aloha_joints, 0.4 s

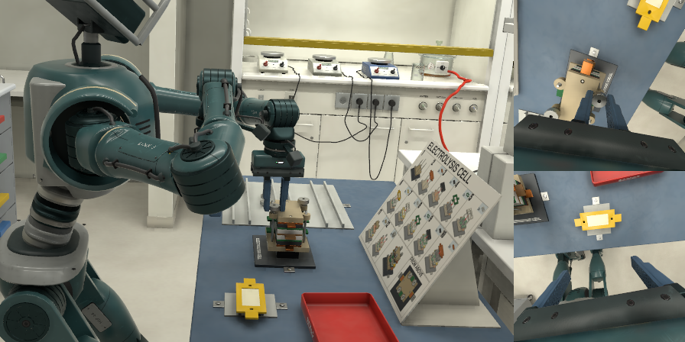R joints 94 61 -68 143 112 -103 86, 256 -202 217, -1 0 -100, 0 -100 0, 110. L joints 80 15 -78 97 -98 101 169, 418 4 127, -1 0 -100, -100 3 1, 24. Torso joints 375. Base. Camera 128 -1343 619, 17 94 -29, 99 -16 5
[1.402, 0.265, -1.358, 1.694, -1.704, 1.760, 2.942, 0.22, 1.646, 1.056, -1.195, 2.503, 1.962, -1.801, 1.500, 1.00, 0.375, 0.000, 0.000, 0.000]

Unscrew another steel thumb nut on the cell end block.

[1.411, 0.265, -1.358, 1.689, -1.704, 1.754, 2.826, 0.36, 1.645, 1.057, -1.196, 2.503, 1.961, -1.800, 1.500, 1.00, 0.375, 0.000, 0.000, 0.000]
